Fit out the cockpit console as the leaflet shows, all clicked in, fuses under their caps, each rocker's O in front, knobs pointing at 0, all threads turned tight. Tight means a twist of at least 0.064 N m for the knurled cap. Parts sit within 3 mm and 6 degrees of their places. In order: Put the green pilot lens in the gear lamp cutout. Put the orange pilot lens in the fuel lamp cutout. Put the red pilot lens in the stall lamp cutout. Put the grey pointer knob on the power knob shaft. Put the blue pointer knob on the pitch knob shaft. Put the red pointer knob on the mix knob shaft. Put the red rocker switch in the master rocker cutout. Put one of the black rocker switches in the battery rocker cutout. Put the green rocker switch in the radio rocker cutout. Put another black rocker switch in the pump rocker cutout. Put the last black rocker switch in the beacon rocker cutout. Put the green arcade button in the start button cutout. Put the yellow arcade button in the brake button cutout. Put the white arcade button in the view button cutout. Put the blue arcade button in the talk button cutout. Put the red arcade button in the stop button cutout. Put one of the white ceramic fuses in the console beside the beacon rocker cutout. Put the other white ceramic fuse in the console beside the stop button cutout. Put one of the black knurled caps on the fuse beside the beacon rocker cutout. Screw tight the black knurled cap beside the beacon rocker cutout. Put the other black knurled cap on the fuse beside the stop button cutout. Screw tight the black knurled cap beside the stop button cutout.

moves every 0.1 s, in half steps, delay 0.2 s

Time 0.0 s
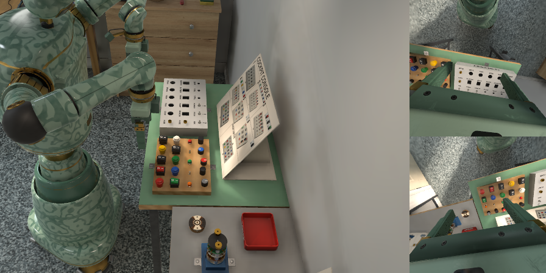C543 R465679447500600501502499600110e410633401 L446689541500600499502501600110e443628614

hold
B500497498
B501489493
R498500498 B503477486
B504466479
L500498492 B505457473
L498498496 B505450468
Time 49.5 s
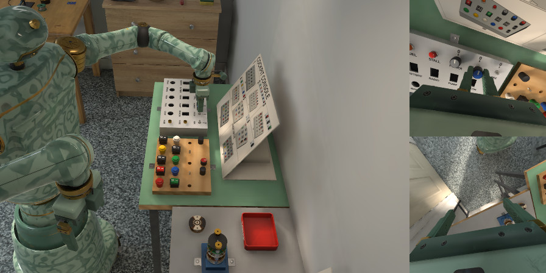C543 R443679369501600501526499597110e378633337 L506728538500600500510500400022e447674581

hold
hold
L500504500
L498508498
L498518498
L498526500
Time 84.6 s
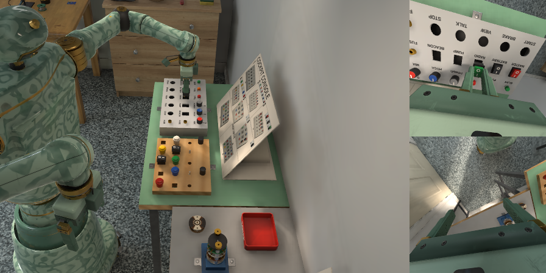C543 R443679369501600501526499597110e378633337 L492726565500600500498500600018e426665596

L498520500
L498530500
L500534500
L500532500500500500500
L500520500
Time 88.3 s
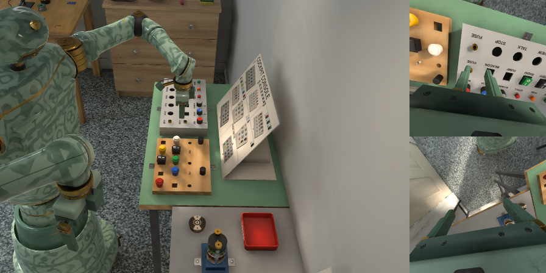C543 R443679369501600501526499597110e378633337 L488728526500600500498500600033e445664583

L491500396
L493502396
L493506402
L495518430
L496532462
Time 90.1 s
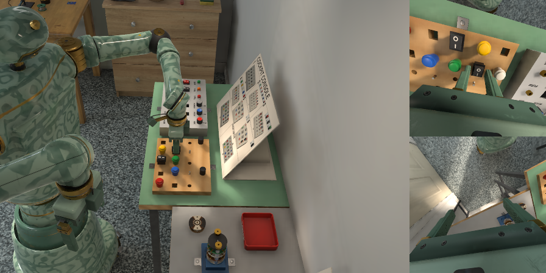C543 R443679369501600501526499597110e378633337 L485736489500600500497500600031e465666557

L498486502
L498464502
L500446510
L501440528
L505450558
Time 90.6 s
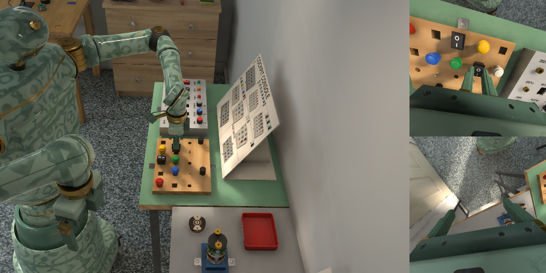C543 R443679369501600501526499597110e378633337 L485731489500600500498500600018e465664557

L508470590
L509488610
L508498618
L510500618
L510500616
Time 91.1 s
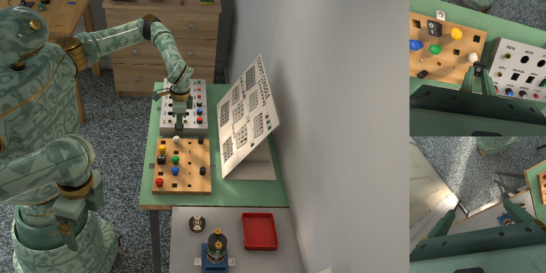C543 R443679369501600501526499597110e378633337 L487723509500600500498500600018e456660571

L510500616
L508500618
L507502610500500502500
L509502596
L505508568
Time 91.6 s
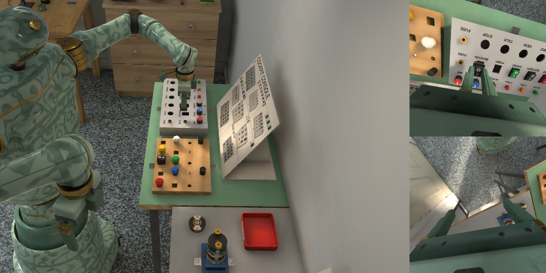C543 R443679369501600501526499597110e378633337 L491723539500600500498500600018e439664588

L502514538
L501514514
L500508504
hold
hold
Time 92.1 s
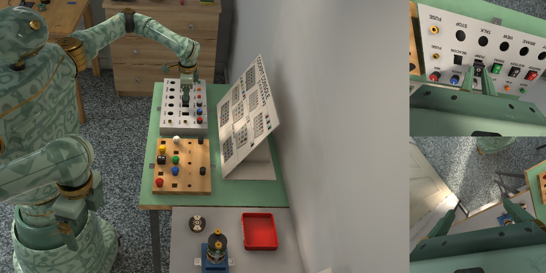C543 R443679369501600501526499597110e378633337 L492725552500600500498500600018e432665592

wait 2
L500504498
L500510498
L500520500
L500528500
L498534500
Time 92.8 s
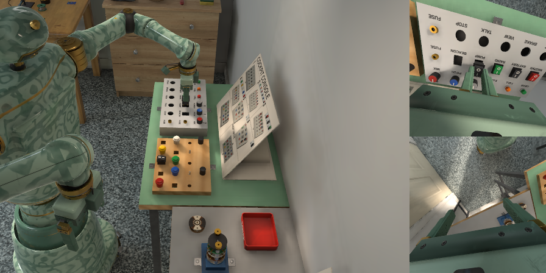C543 R443679369501600501526499597110e378633337 L492727551500600500498500600018e432665592

L498534500
L498522500
hold
hold
L498504500500500500500
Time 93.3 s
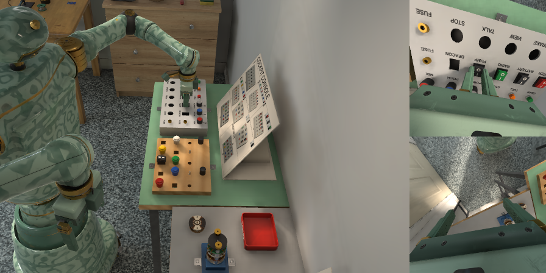C543 R443679369501600501526499597110e378633337 L492734552500600500498500600018e433667592

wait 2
L498514500
L498522500
L498528500
L498532500
L498524500
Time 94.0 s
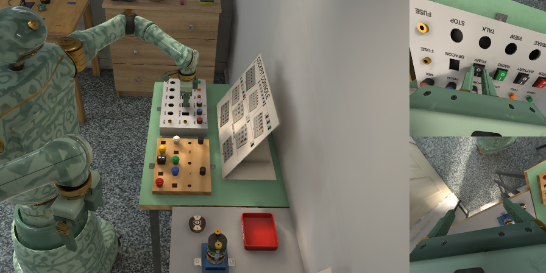C543 R442679369501600501526499597110e378633337 L492734552501600500498500600018e433667592

L498514500
L498504500
L498496500
L498494498
hold
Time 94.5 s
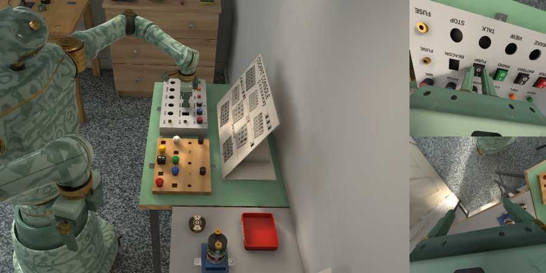C543 R443679369501600501526499597110e378634337 L492734552501600500498500600018e433667592

hold
hold
L498492498500500502515
hold
hold
hold
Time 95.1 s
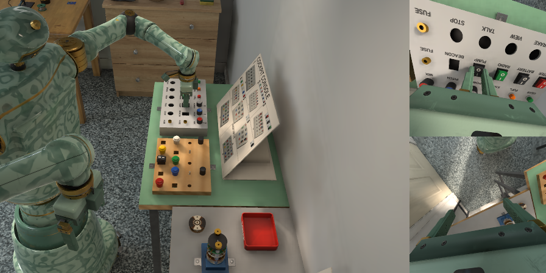C543 R443679369501600501526499597110e378633337 L492734551500600500498500600031e433667592

L500500502
L500486500
L498470492
L490470464
L485482437e519488489
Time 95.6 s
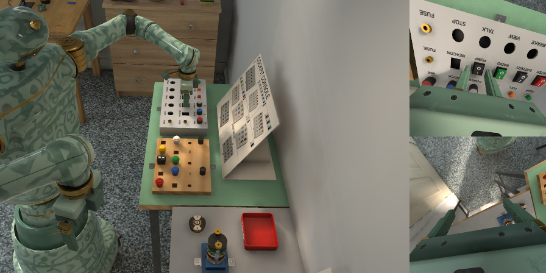C543 R443679369501600501526499597110e378633337 L492731551500600500498500600033e433667592

L480492413e535488478
L477498401
L475502395500500500500
L475500395
L475498395
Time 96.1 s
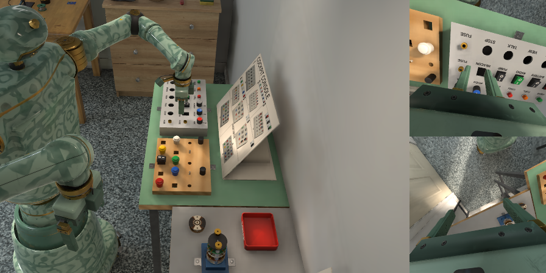C543 R443679369501600501526499597110e378633337 L487728532500600501498499600033e439664588

L475498395
L475500395498500498500
L475500395
L475500397
L475498397e552486415
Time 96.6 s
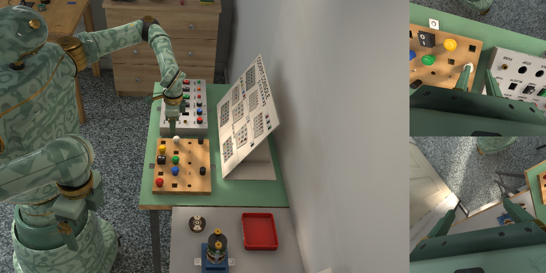C543 R443679369501600501526499597110e378633337 L480728505500600500497500600033e454663574

L475500397
L477506403
L483522431
L490534460
L495534484
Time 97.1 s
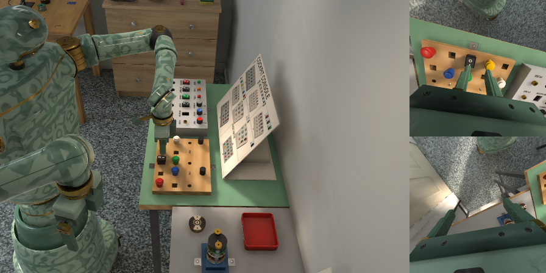C543 R443679369501600501526499597110e378633337 L473729479500600501497499600033e467661552

L500524496
L500514502
hold
hold
hold
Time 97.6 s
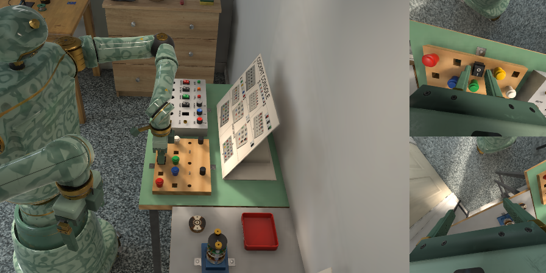C543 R443679369501600501526499597110e378633337 L473736476500600500497500600033e469665546

hold
L498498500500500500467
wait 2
L500500500
L500490500
L500470500
